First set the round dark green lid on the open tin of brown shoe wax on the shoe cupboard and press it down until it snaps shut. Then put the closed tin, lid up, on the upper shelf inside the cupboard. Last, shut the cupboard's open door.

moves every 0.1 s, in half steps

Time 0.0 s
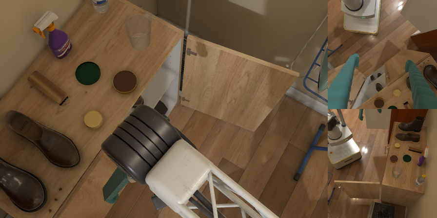C570 R491737282500600500402500478190e588640197

R500500500500500500460
R494504510503498503460
R485512527506492507460
R474520549510486512460
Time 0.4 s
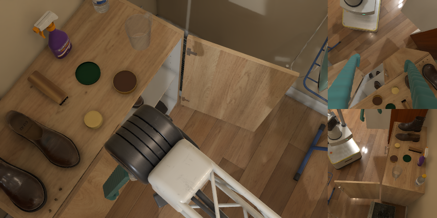C570 R489739285497600503403498474177e589640197

R463528568515482517460
R458532580518480520460
R454536588520478521460
R450538591523478523460
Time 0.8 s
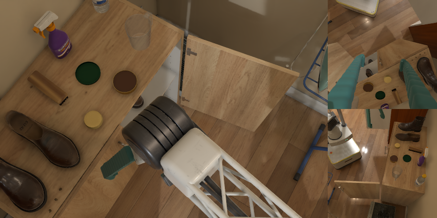C570 R480746302482598512409489459142e589640199

R450536589523478525464
R450536589523476525500
R452536590523476523500
R450536591523478523500
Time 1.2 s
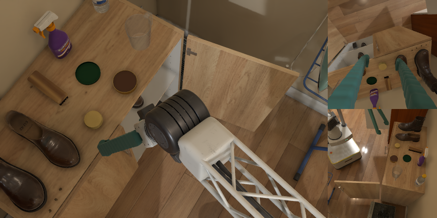C570 R469754321465591520421482442110e589640202

R450534589523478525500
R452534588523478525500
R454534588523478523500
R455534583523480523500
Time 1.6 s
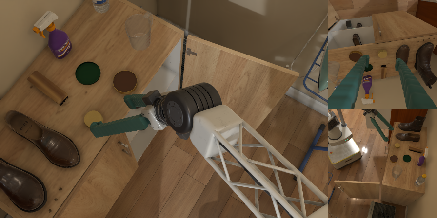C570 R459761339447581525435480427110e586642210

R459532576520482521500
R462528573520482519500
R462528571517482518500
R462528571518482520500
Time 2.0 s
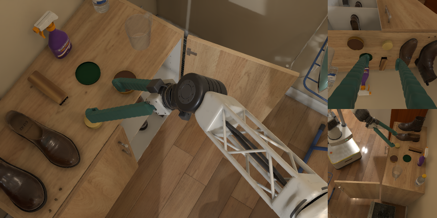C570 R452767353435572526447481418110e582645223

R460530573518482520500
R459530576518482520500
R457532576518482520500
R454532581521480523500
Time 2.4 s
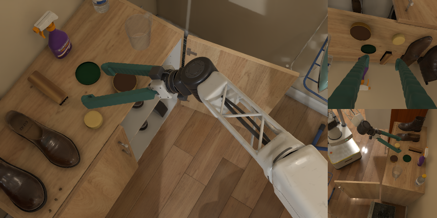C570 R442774370422558523463486408110e576652242

R453532586521478525500
R453534586519478524500
R455530579519480522500
R460526567518482520500
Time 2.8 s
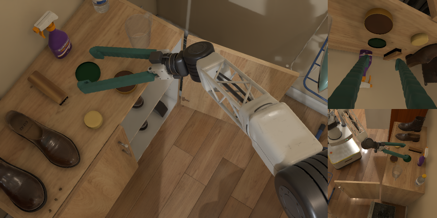C570 R433781386412545517478493403110e570666268

R468522557516486519500
R476516540511490516500
R486510525507494510500
R495504512
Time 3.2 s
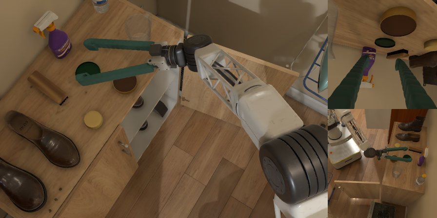C570 R428784396407535512488500401110e566677283

hold
hold
hold
R493520498500500508500
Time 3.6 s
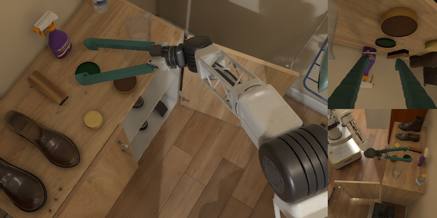C570 R428785396407534512487500401110e566677284

R489542497502500516500
R487560499503500520500
R489554499503500520500
R492548500500500515500
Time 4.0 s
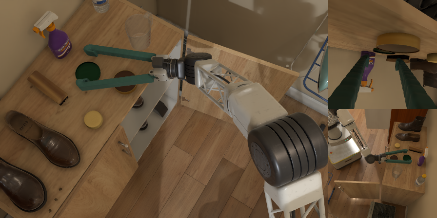C570 R425797396403522513487500401110e563685293

R495536497500500508500
R498526499
R498524499
R500512500
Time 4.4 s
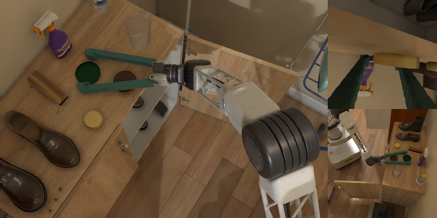C570 R425802395403519513487500401110e561690297

hold
R500504500500500500490
R500504500500500500490
R500504500500500500490
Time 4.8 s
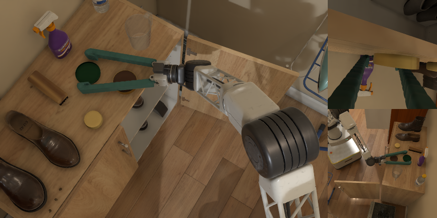C570 R425802395403519513487500401109e561691298

hold
R500504500499500498477
R500504500
hold
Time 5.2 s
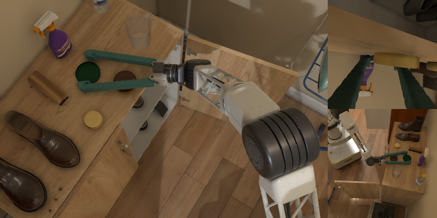C570 R425802395403519513487500401098e561690298

hold
R500504500500500500500
hold
hold
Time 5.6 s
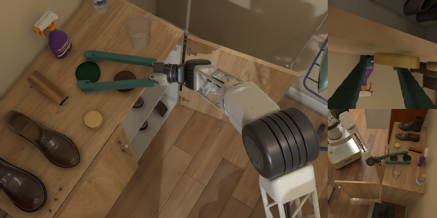C570 R425801395403519513487500401094e561691298

hold
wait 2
R506486498
R515468496
R536450488
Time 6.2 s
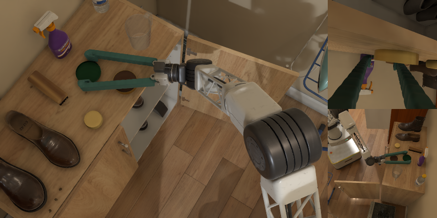C570 R426799395403519513487500401094e562689296

R555452483
R577468479
R591486475
R594494474
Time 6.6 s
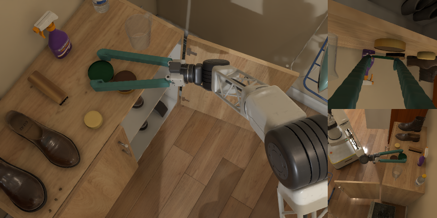C570 R441792391403519514486500401094e572680290

R591498475
R575508479
R558516484
R537522490
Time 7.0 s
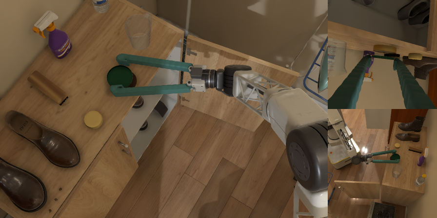C570 R457793386403519514486500401094e581677289

R521520492
R510514497
hold
hold
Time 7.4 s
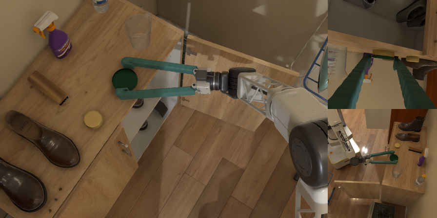C570 R460796385403519513487500401094e582678290

hold
R500502500
R498504501500500500510
hold
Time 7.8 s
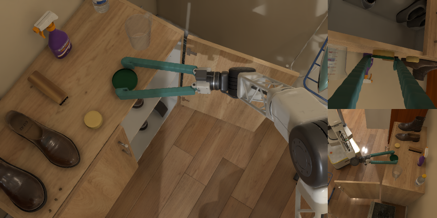C570 R460796385403519513487500401094e582678290

hold
hold
hold
hold
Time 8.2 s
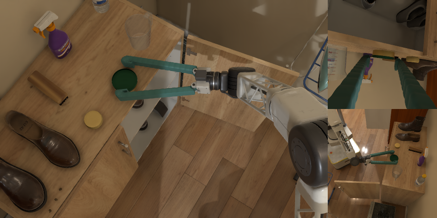C570 R460796386403519513487500401104e582679291

R500500500501500502500
R500506500500500508500
R502514499502500514500
R502518499503500520500
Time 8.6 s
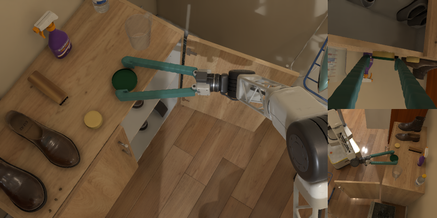C570 R460798385402515513487500401104e582682294

R502518499503500524500
R500516500501498520500
R500512500502498514480
hold
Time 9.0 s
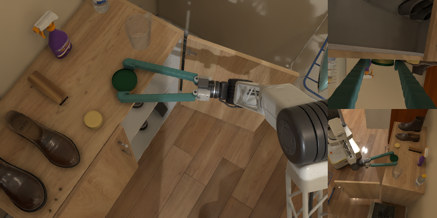C570 R460801386401501513487500401104e580691304

hold
hold
hold
hold
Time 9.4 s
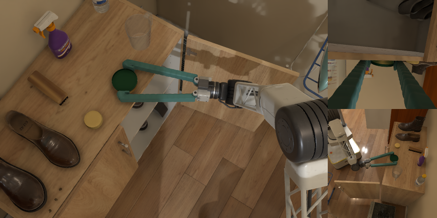C570 R460801385401500512488500401095e580692305

hold
hold
hold
hold
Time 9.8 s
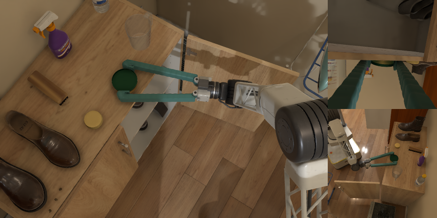C570 R460801385401500512488500401094e580692305

R500496500
R500480500
R500458500496500501500
R502440499474500503500
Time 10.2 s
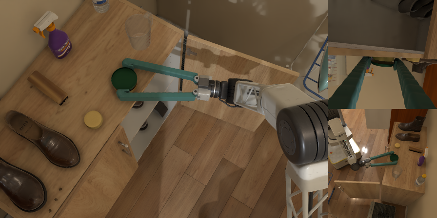C570 R460797386401500512488499401094e580690303

R502434499450502506500
R500442500434502508500
R499452498426500510500
R500462500425500513500
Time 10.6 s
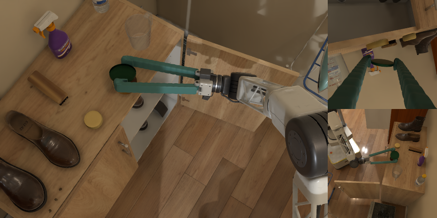C570 R460786386401501513488462408094e582682295

R500466500425500513500
R500472500422500511500
R500480500420500512500
R500486500418500512500
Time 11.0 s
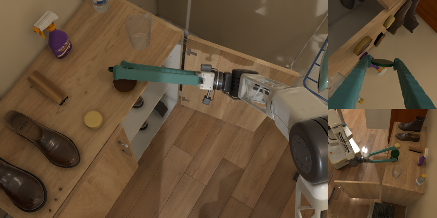C570 R460779385401500513493418444094e583680292

R500492500418500512500
R500494500418500510500
R498498501418500510500
R498502499418500510500
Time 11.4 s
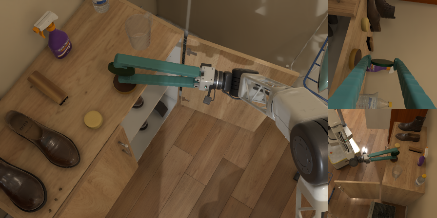C570 R460778385401500513501400508094e583679292

R498508501418500510500
R500512500416500511500
R498516501414500511500
R498526501412500512500
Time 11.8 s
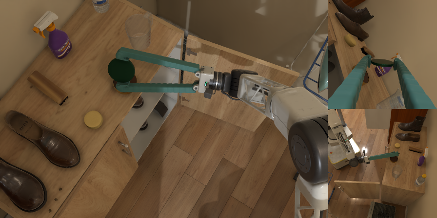C570 R460780386401500513509424565094e582680293

R500536500412500512500
R500544500410500512500
R500546500414500511500
R500552500434500508500
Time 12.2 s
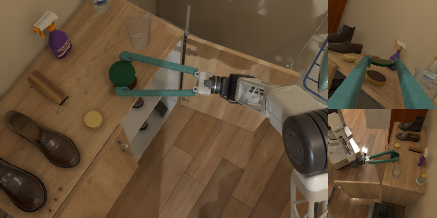C570 R460789386401500513513480597094e581685298

R502558499458500505500
R500548500480500501500
R500534500
R500516500499498498500
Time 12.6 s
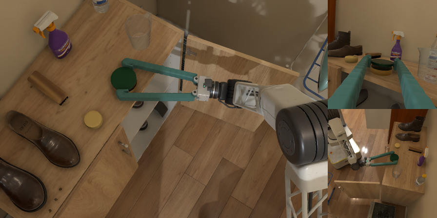C570 R460799385401500513513499599094e580691304

R500506500
hold
hold
R501506498498502492500
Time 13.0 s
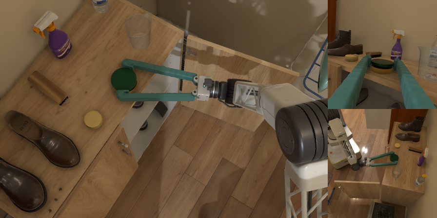C570 R460800386401500512512499599094e580691304

R503510497496500487500
R506506498499500488500
R508502500
R508500500
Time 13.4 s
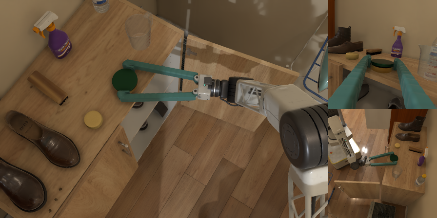C570 R461801385401507513513500599094e581688301

R506500498500500500510
hold
hold
hold
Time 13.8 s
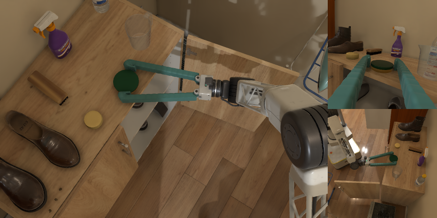C570 R462801385401507513513500599099e581687301

hold
hold
R500498500499500498500
R499488498498500486500
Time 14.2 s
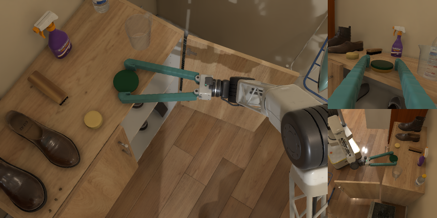C570 R462801385401509513513500599104e582687300

R499474498497500474500
R499464498495500468500
R501470502495500466460
R501480502496502472460
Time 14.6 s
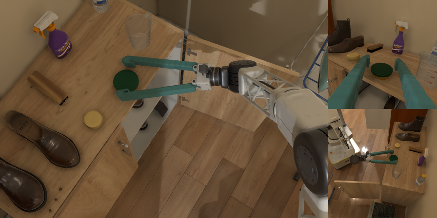C570 R461795385405530511512500599104e583675286

R502492501499502480460
hold
hold
R500500500500500500460
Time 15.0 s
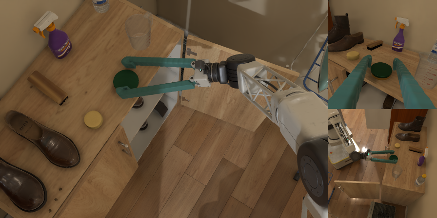C570 R462795385407536512513500599085e583671280

R500500500500500500466
hold
hold
hold
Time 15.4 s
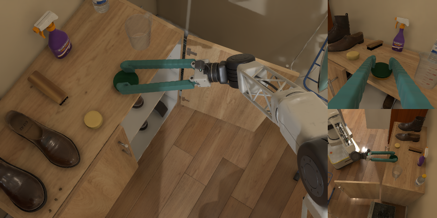C570 R462795385407536512513500599056e583671280

hold
R502508499
R504518499
R502524499
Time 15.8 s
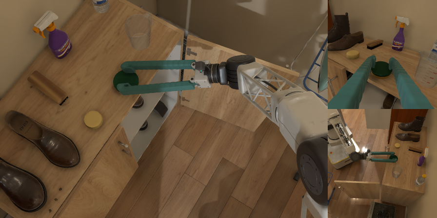C570 R462796385407535512513500599056e583671281

R502526499
R500528500
R499530498
R499530498
R499528498
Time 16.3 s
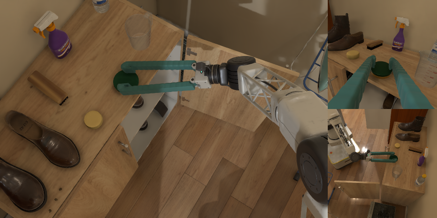C570 R462796385407534512513500599056e583672282

R499516498
R499504498
R499494498
R502488499499500498540
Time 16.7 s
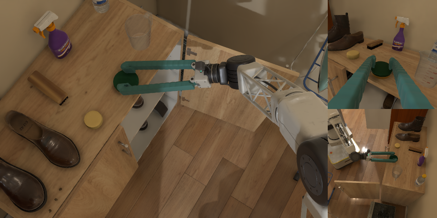C570 R462796385407536512513500599056e583671281

R502488499500500500540
R500494500500500500540
R498498501500500500540
R500498500500500500540
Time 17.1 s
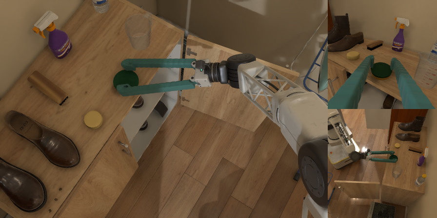C570 R462794385407536512513500599075e583670280

R500500500500500500540
hold
hold
hold
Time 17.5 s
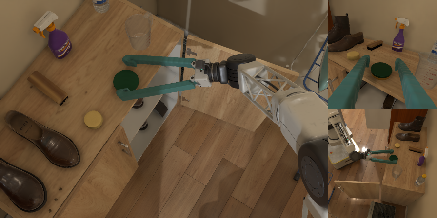C570 R462794385407536512513500599110e583670280

hold
R500502500
R502516499
R502530499
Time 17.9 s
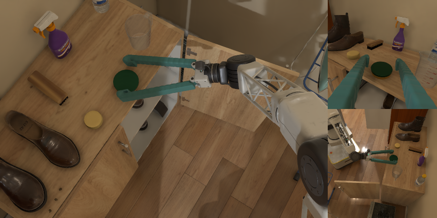C570 R462796385407536512513500599110e583671280

R502532499
R502526499
hold
R502504499
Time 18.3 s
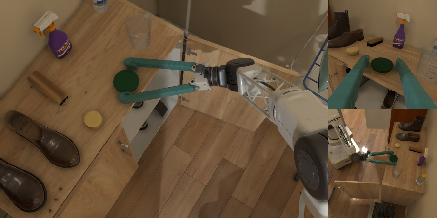C570 R462801385407536512513500599110e582673283

hold
hold
hold
R498476501
R496454501500500500460
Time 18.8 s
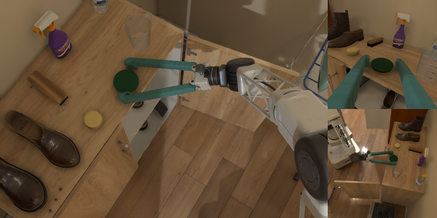C570 R462799385407536512513500599110e582672282

R498462499500500500460
R498488501500500500460
hold
R500500500
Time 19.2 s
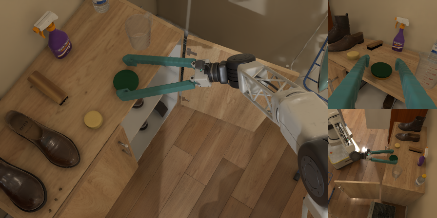C570 R462795385407536512513500599106e583670280

R502500499500500500460
R500500500500500500460
R500500500500500500468
hold
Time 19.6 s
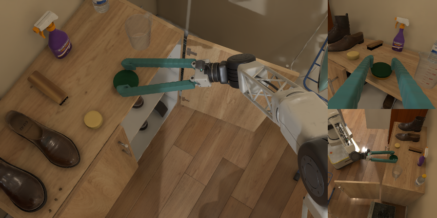C570 R462795385407536512513500599071e583670280

hold
hold
hold
R500502500
R500510500
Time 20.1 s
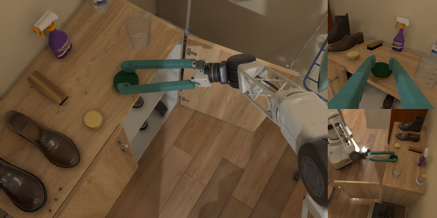C570 R462795385407536512513500599057e583670280

R500518500
R500520500
R500524500
R499528498
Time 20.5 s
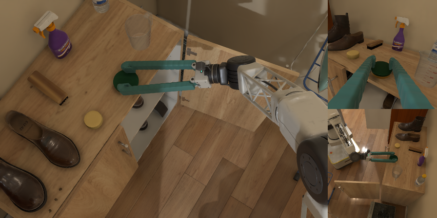C570 R462796385407535512513500599057e583671282

R499532498
R499534498
R499536498
hold
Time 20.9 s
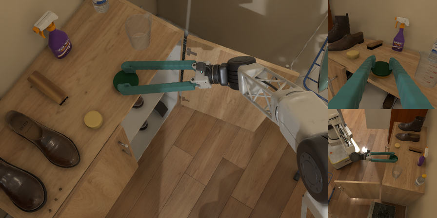C570 R462796385407534512513500599057e583672282

hold
R499540498
R499542498
hold
hold
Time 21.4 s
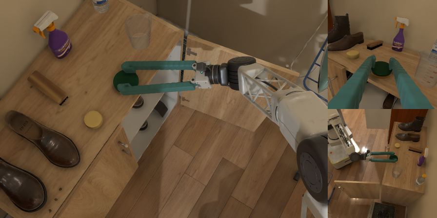C570 R462796385407534512513500599057e583672282

R499532498
R499522498
R499512498
R499502498
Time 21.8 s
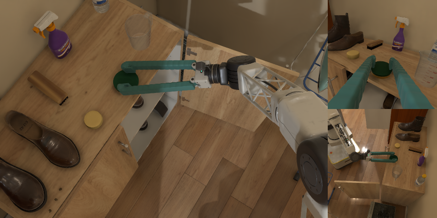C570 R462796385407535512513500599057e583672281

R499494498
R500488500500500500540
R500488500500500500540
R500496500500500500540
